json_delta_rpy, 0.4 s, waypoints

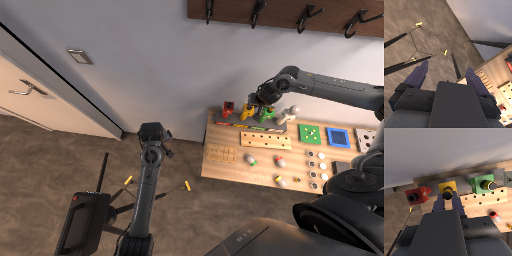R 392 -510 237, 22 -19 -96, -65 -76 0, 21. L 462 -11 241, 12 0 -99, 0 -100 0, 94. Base. Camera 208 -30 967, 31 -19 -93, -53 -85 0

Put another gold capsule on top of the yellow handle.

{"right": {"position": {"x": -0.3, "y": -0.2, "z": -5.7}, "rotation": {"roll": 0.0, "pitch": -0.1, "yaw": 0.0}, "grip": 0.16}, "left": {"position": {"x": -0.2, "y": -0.2, "z": -0.1}}, "base": {"forward": -0.1, "left": -0.2, "turn_left": 0.0}}
